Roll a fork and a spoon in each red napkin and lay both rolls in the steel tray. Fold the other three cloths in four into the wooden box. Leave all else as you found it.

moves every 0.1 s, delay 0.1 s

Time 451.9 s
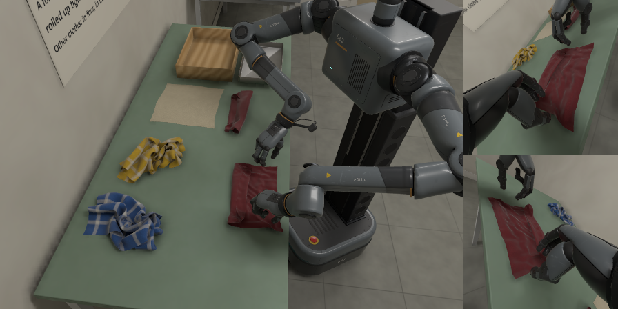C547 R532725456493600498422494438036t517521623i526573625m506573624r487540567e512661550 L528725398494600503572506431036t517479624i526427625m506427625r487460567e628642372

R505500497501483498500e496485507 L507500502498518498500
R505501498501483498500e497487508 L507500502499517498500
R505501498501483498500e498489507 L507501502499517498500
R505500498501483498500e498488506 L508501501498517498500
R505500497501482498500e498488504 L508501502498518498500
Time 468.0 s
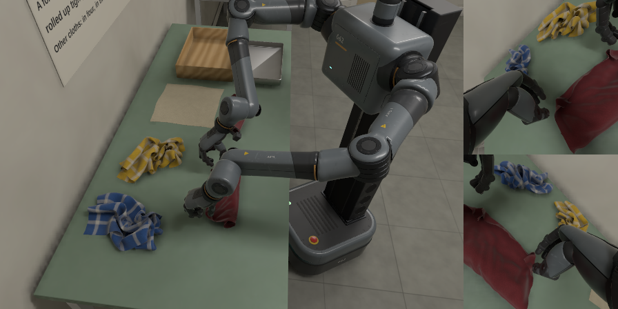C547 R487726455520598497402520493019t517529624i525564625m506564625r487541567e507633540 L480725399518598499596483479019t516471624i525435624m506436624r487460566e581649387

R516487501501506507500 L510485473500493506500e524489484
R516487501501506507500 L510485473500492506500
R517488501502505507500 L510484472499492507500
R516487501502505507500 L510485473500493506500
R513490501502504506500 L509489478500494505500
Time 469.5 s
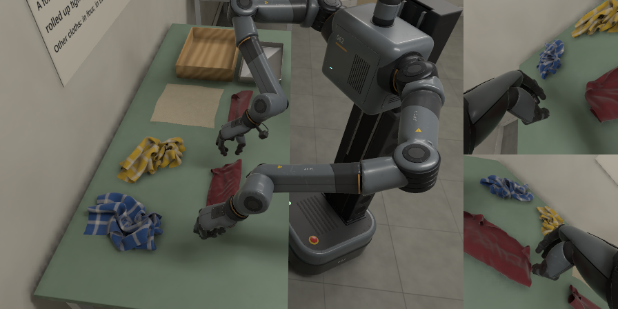C547 R500715456500600500400500508031t517523625i526572627m506568625r487539571e508629535 L488713377500600500600500500019t516471624i525435624m506436624r487460566e600643376

Rt500475496i502522496m500528498r495560538
Rm500517497r496549514
Rr498525500
Rr499512498
R500500499t500502500i499494501m500498499r500500499
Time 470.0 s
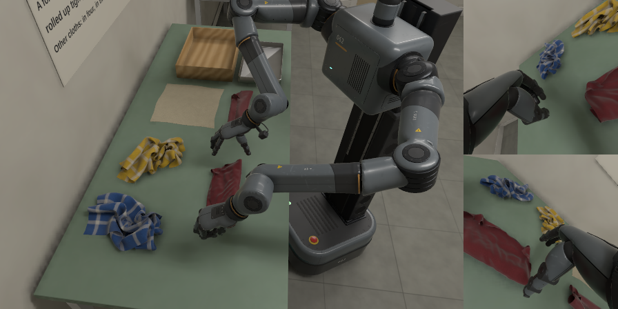C547 R500716456500600500400500508096t517488622i529605624m506606625r483600622e508629535 L488713377500600500600500500019t516471624i525435624m506436624r487460566e600643376

R500501496500500499500t500507502i499488501m500492500r501492499
R501502492500500497500t500512502i499486501m500488500r501490499e501499493
R501504487500500496500t500515501i499488500m500488500r501489500
R500504483499500495500i499489500m500488500r501488500
R500505481499500494500t500509499i499490500m500488500r501488500
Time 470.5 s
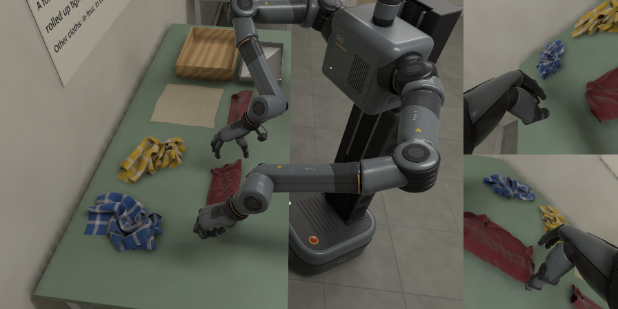C547 R500716453503600500400503508076t517500624i527590625m506595625r483593621e508629532 L488713377500600500600500500019t516471624i525435624m506436624r487460566e600643376

R500505481500500494500t500509500i500496500m500489500r500495500
R500505482500500494500t500504500i500497500m500495500r500495500
R500505482499500494500t500504500m500497500r500497500
R500506482499500494500t500501500m500499500
R501508483499500494500t500508499i500495499m500497499
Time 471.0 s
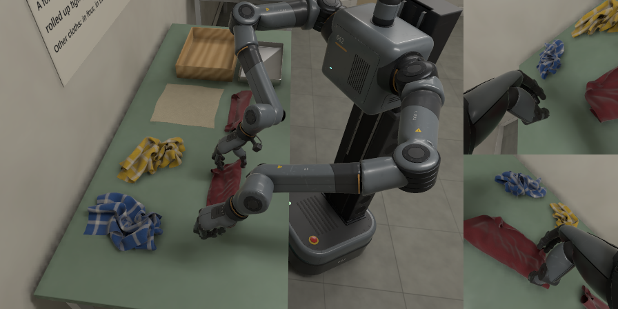C547 R500719442515599499401515508053t517511624i527580625m506582625r484581621e510634525 L488713377500600500600500500019t516471624i525435624m506436624r487460566e600643376

R501509485499500494500t500501500i500499500m500499500e504506489
R500511486499500495500i500501500
R500513486499500495500t500498500
R501514488499500495500
R501511490499500495500
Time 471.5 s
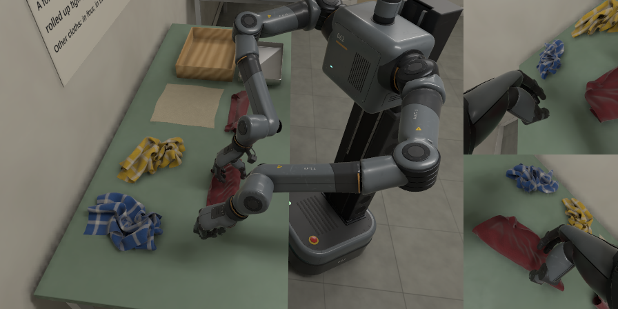C547 R501726433527596498404527508050t517514623i527580625m506580625r484580621e513640517 L488713377500600500600500500019t516471624i525435624m506436624r487460566e600642376

R500507493499500497500
R500504497
hold
R500500501500500500500
hold
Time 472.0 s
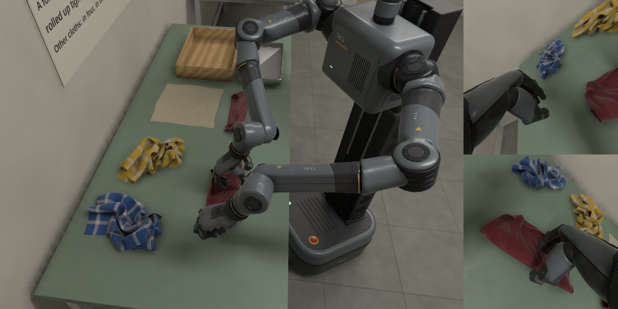C547 R501729431531595497405531508050t517514623i527580625m506580625r484580621e513642516 L488713377500600500600500500019t516471624i525435624m506436624r487460566e600642376

R500500500
R500503500
R499506500
R499508500
R499507500
R499504500
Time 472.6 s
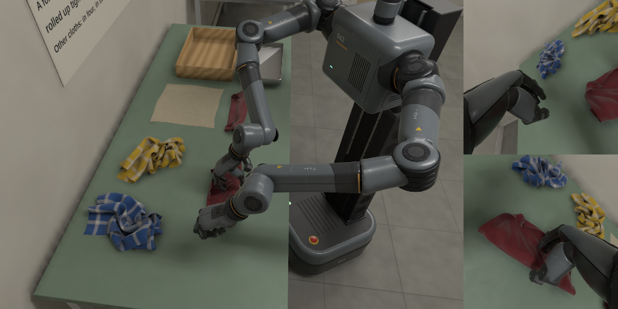C547 R501731431531595497405531508050t517514623i527580625m506580625r484580621e514643515 L488713377500600500600500500019t516471624i525435624m506436624r487460566e600642376

hold
hold
R501504501
R500507501
R500508500
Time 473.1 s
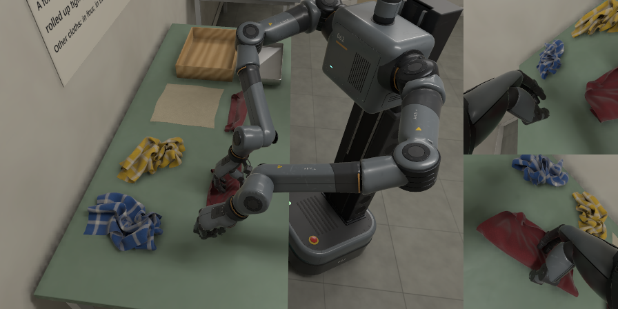C547 R501734431531595497405531508050t517514623i527580625m506580625r484580621e514645515 L488713377500600500600500500019t516471624i525435624m506436624r487460566e600642376

R500507500
R500504500
R500501500
hold
Ri500501500
Rt500503500i500498500m500497500r500497500
R500501500t500505500i500495500m500495500r500495500
R500502500t500505500m500495500r500495500
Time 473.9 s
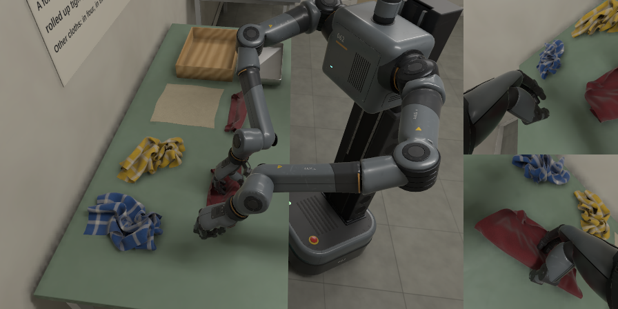C547 R500735431530595497405531508047t517515623i526578625m506578625r485579621e515646515 L488713377500600500600500500019t516471624i525435624m506436624r487460566e600642376

Rt500504500i500495500m500495500r500495500
Rt500504500i500496500m500495500r500495500
Ri500496500m500495500r500495500
Rt500504500i500496500m500495500r500495500
Rt500504500i500496500m500495500r500495500
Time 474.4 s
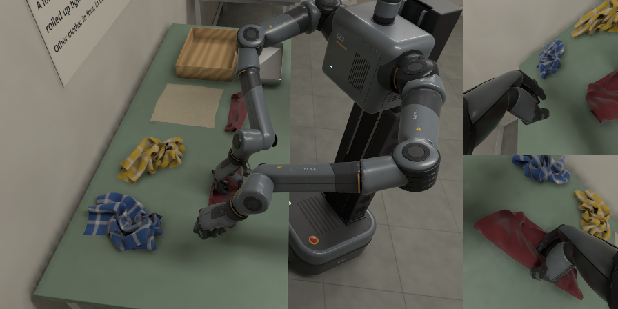C547 R500736431531595497405531508033t517521623i526570624m506570625r485570621e515646515 L488713377500600500600500500019t516471624i525435624m506436624r487460566e600642376

Rt500504500i500496500m500495500r500495500
Rt500504500i500496500m500495500r500495500
Rt500504500i500496500m500495500r500495500
Rt500504500i500496500m500495500r500495500
Rt500504500i500496500m500495500r500495500
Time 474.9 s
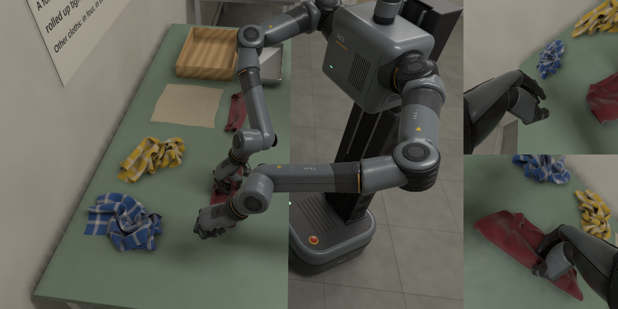C547 R500736431531595497405531508020t517527624i525564625m506562625r486563621e515646515 L488713377500600500600500500019t516471624i525435624m506436624r487460566e600642376

Rt500504500i500496500m500495500r500495500
Rt500505500i500495500m500495500r500495500
Rt500505500i500495500m500495500r500494500
Rt500505500i500495500m500494500r501494500
Rt500506500i500495500m500494500r501494500
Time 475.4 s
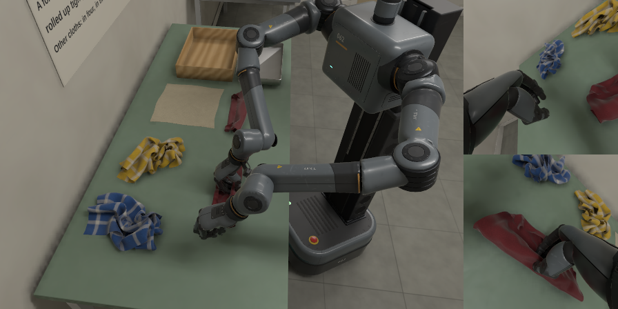C547 R500736431531595497405531508008t517532624i524558625m506555625r487555621e515646515 L488713377500600500600500500019t516471624i525435624m506436624r487460566e600642376

Rt500503500i499494500m500493499r501494499
Rt500503499i499493499m500493498
Ri499492498m500494498
Rt500511497i500495498m500496498
Rt501517496i500494497m500496497
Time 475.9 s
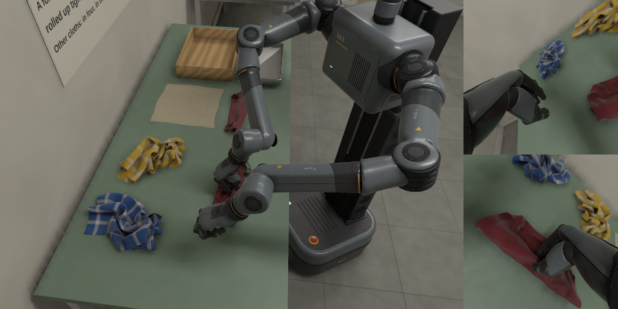C547 R500736431531595497405531508006t517529625i524553625m506550626r487548621e515646515 L488713377500600500600500500019t516471624i525435624m506436624r487460566e600642376

Rt502521495i499492497m500495497
hold
hold
hold
R500503500
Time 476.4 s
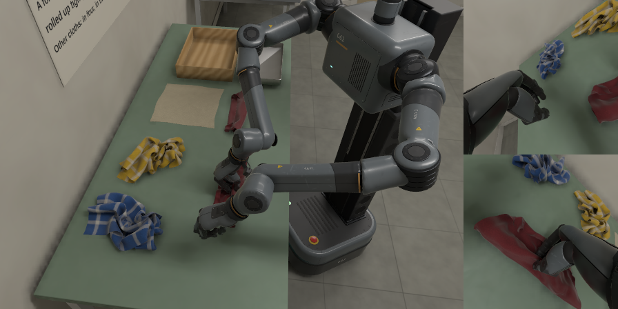C547 R500735431531595497405531508002t517533625i524552625m506551626r487548621e515646515 L488713377500600500600500500019t516471624i525435624m506436624r487460566e600642376

hold
R499504501
hold
hold
R500505500t501514496i500495498m500495498
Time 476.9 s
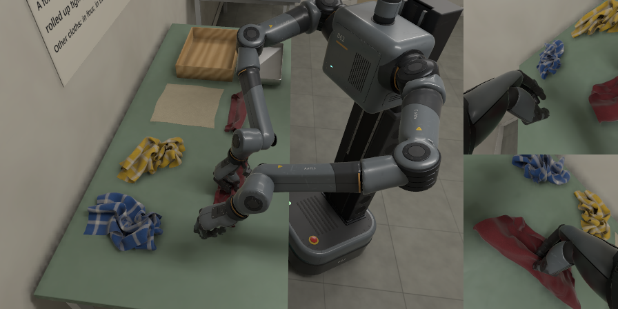C547 R500736431531595497405531508000t517534625i524551625m506550625r487548621e515646515 L488713377500600500600500500019t516471624i525435624m506436624r487460566e600642376

Rt501511497m500496499
R500504501
hold
R499505501
hold
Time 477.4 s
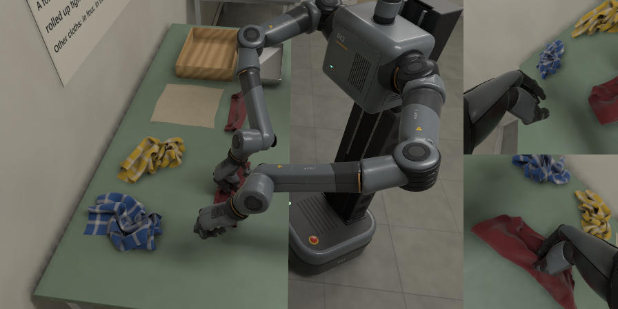C547 R500736431531595497405531508000t517533625i524551625m506549625r487548621e515647514 L488713377500600500600500500019t516471624i525435624m506436624r487460566e600642376

R500504501
hold
hold
hold
R501503501
R501501501501500502500
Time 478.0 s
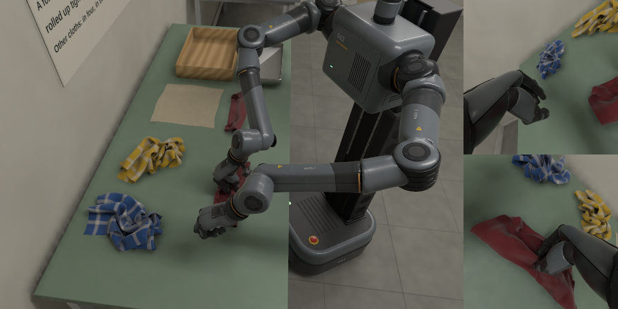C547 R500736431531595497405531508000t517533625i524551625m506549625r487548621e515647515 L488713377500600500600500500019t516471624i525435624m506436624r487460566e600642376

R502499500501500503500
R503497500500500503500e499494498
R502495500500500504500t501512497
R502493500500500504500
R502493500500500504500
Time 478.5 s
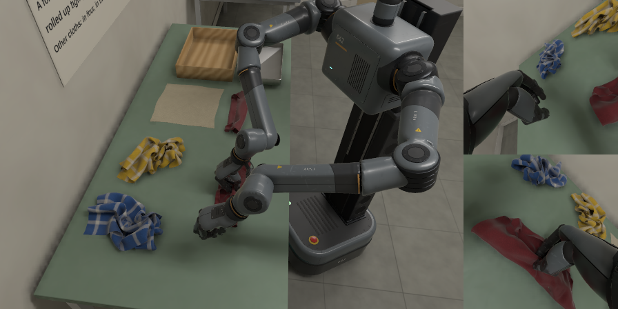C547 R501734431525597498403525508000t517534625i524551625m506550626r487548621e514644514 L488713377500600500600500500019t516471624i525435624m506436624r487460566e600643376

R502493500501500504500m500496498
R502492500501500504500
R503491499500500504500
R503491500500500504500
R502490500501500504500
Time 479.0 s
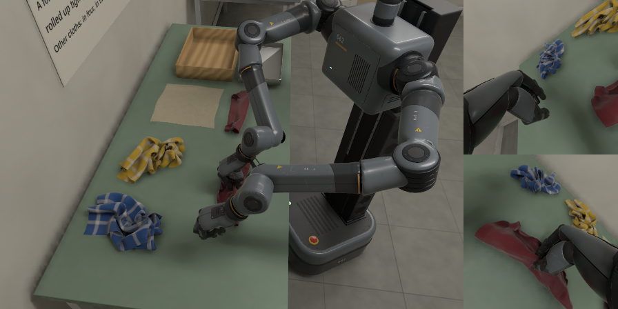C547 R502730431517599498402517508000t517534625i524552625m506550626r487548621e514642514 L488713377500600500600500500019t516471624i525435624m506436624r487460566e600643376

R502489500501500504500
R503489500500500504500
R503489500500500504500
R503489500501500505500
R502489500501500505500
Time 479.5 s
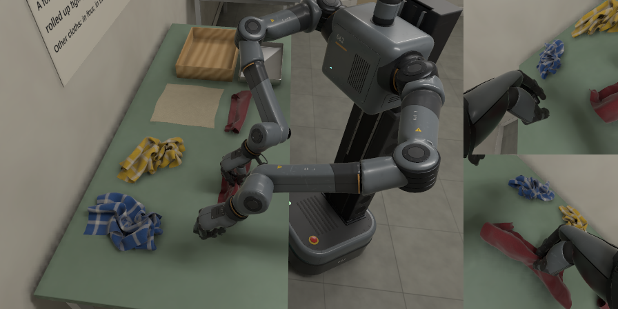C547 R503725431510599499401510508000t517534625i524552625m506550626r487548621e514639513 L488713377500600500600500500019t516471624i525435624m506436624r487460566e600643376

R502490500500500504500e501490496
R502490500500500504500e501490497
R503490500501500504500
R503492500501500503500
R501493500500500503500
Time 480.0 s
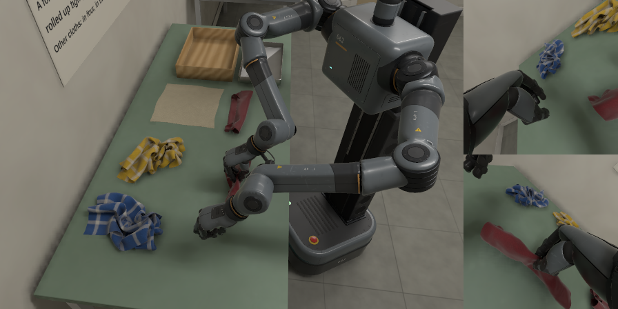C547 R504719431501600500400501508000t517534625i524552625m506550626r487548621e515634511 L488713377500600500600500500019t516471624i525435624m506436624r487460566e600643376

R501497500
hold
hold
Rt501512497
Rt501513496i499494498
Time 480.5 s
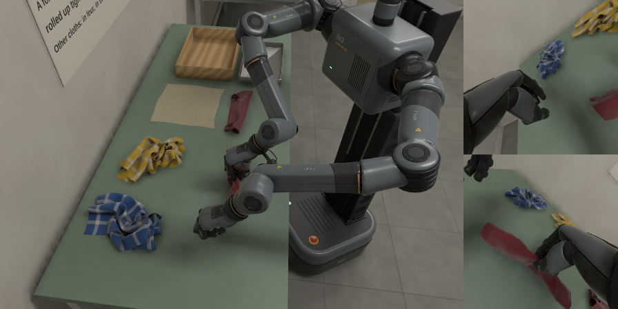C547 R504718430500600500400500508000t517534625i524552625m506550626r487548621e515634511 L488713377500600500600500500019t516471624i525435624m506436624r487460566e600643376

Rt501514496
Rt501515495i499492497m500495497
Rt501516495
Rt502517495i499491497m500494497
Rt502518494
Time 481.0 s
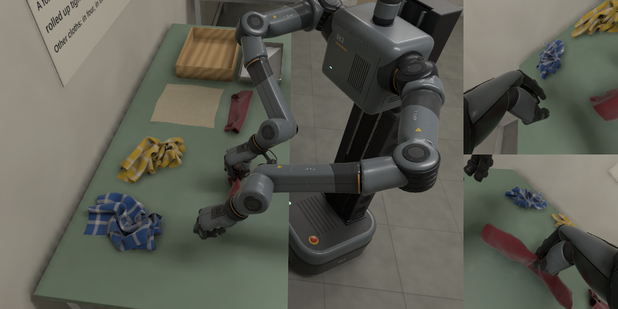C547 R504718430500600500400500508000t517535625i524552625m506550626r487548621e515634511 L488713377500600500600500500019t516471624i525435624m506436624r487460566e600643376

Rt502519494i499490497
Ri499490496m500493496
Rm500493497
Rt502521493i499490496
hold
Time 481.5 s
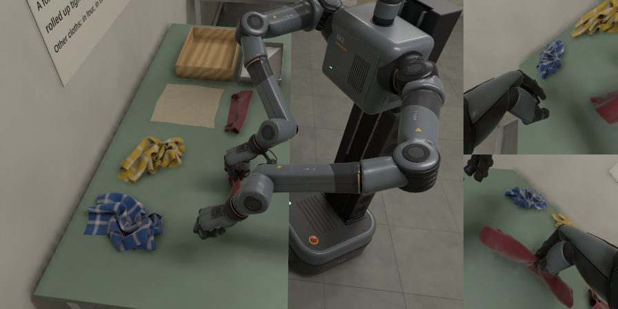C547 R504718430500600500400500508000t516533625i524549624m506550626r487548621e515634511 L488713377500600500600500500019t516471624i525435624m506436624r487460566e600643376

hold
hold
hold
hold
hold
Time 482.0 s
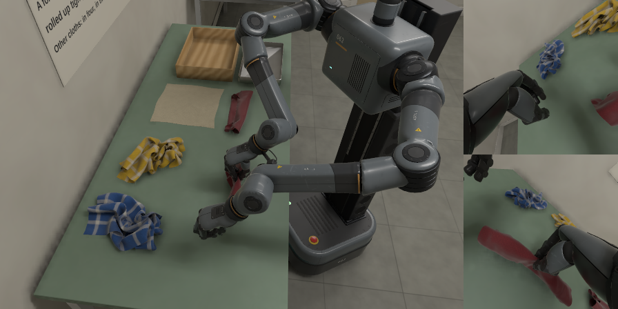C547 R504718430500600500400500508000t516533625i524549624m506550626r487548621e515634511 L488713377500600500600500500019t516471624i525435624m506436624r487460566e600643376

hold
hold
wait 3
R501497502499499500500 L503498500500499500500
R501494504499498500500 L506497500500498500500
R502491505498496500500 L510495500500497500500
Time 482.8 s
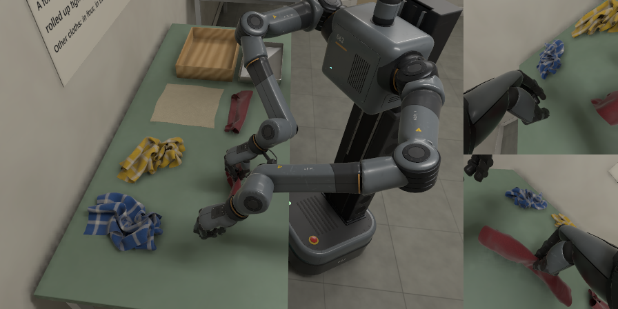C547 R504718431500600499400500507000t516533625i524549624m506550626r487548621e514633513 L489713376500600500600500501019t516471624i525435624m506436624r487460566e601642376

R503490506497495500500 L513493500500496500500
R503489508497495500500 L514492499500495500500
R503489508498494500500 L514493499500495500500
R503489507498494500500 L514494499500496500500
R503489507497495499500 L514494499500496500500
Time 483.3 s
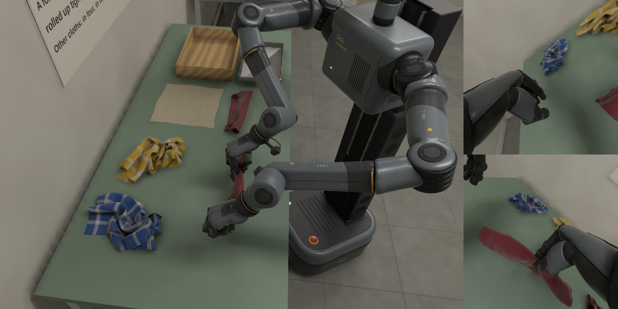C547 R505713434500600495400500499000t516533625i524549624m506550626r487548621e512630519 L495709376500600500600500509019t516471624i525435624m506436624r487460566e607640374

R503489507497495499500 L514493499500495500500
R502489507497495500500 L514493499500495500500
R502491506498495500500 L511494499
R502494504499497500500 L508496500500498499500
R501497502499499500500 L504498500
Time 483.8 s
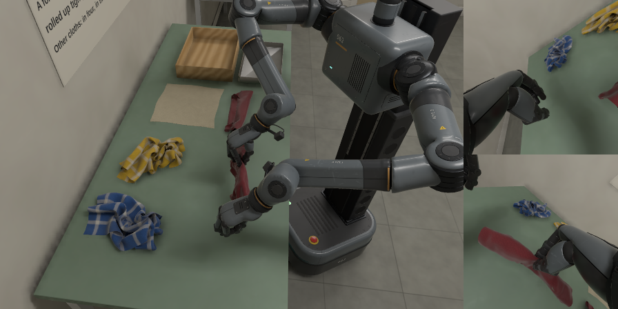C547 R507707438501600490401500488000t516533625i524549624m506550626r487548621e510626528 L502706375499600500599501517019t516471624i525435624m506436624r487460566e615637372

hold
L500500500
hold
hold
B500500496
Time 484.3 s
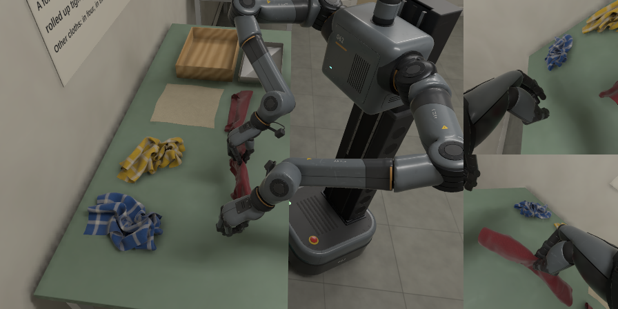C547 R507707438501599489401500488000t516533625i524549624m506550626r487548621e509626528 L503706375500600500598500517019t516471624i525435624m506436624r487460566e615637372

B499500487
B498500474
L499499502 B496500462
R499499503 B495500451
Re501495499 L499499503 B495500442
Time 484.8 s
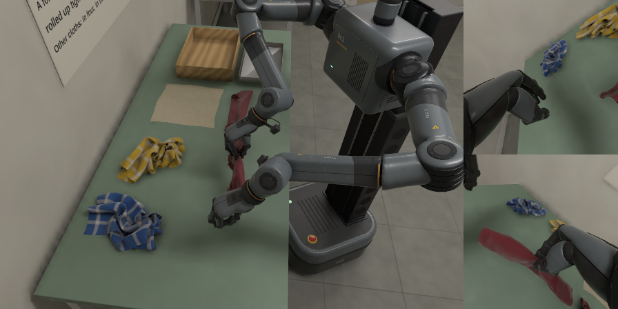C547 R504707446500599490400500495000t516533625i524549624m506550626r487548621e512626536 L496706384500600500599500511019t516471624i525435624m506436624r487460566e607637373

B495500435
B494500429
B493500425
B492501422
R501499502 B493501421
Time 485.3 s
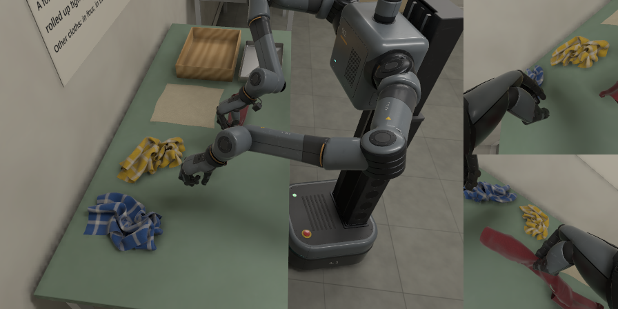C547 R496707481498599490402500522000t516534625i524549624m506550626r487548621e531625568 L471706424500600500599500483019t516471624i525435624m506436624r487460566e573637385

L501499501 B493501421
B493501425
B493500430
B494500437
R501499499 B495500445
